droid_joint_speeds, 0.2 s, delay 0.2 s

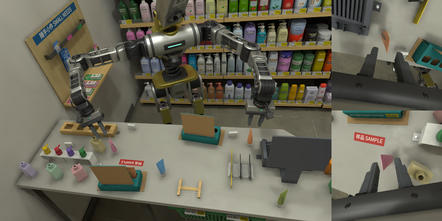R joints 83 95 -86 99 100 -66 5, 407 -480 164, 35 18 -92, -1 -98 -20, 30. L joints 86 23 -77 42 -94 95 -1, 600 221 164, -5 -11 -99, -36 -93 12, 33. Torso joints 464. Base. Camera 1286 -220 1027, -73 6 -68, 22 96 -15

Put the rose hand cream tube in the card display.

[-0.20, -0.12, -0.12, 0.32, -0.73, 0.17, 0.65, 0.78, -0.14, 0.00, -0.14, 0.23, -0.20, -0.18, 0.44, 0.73, 0.000, 0.000, 0.000, 0.00]
